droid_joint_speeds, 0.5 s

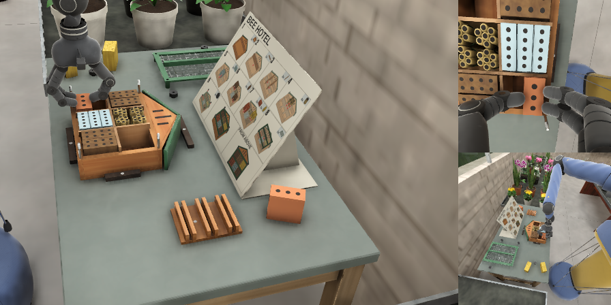R joints 87 54 -123 129 -63 -22 -11, 487 -296 79, 0 0 -100, -99 16 0, 29, tips 0 -28 160, 15 23 161, -15 23 161. Torso joints 908. Base. Camera 281 -1409 754, 40 69 -60, 89 -45 7

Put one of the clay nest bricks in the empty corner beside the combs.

[-0.01, 0.00, 0.00, -0.01, 0.01, -0.01, -0.01, 0.91, 0.000, -0.038, 0.020, 0.000, 0.030, 0.016, 0.000, 0.030, 0.014, 0.000, 0.000, 0.000, 0.000]
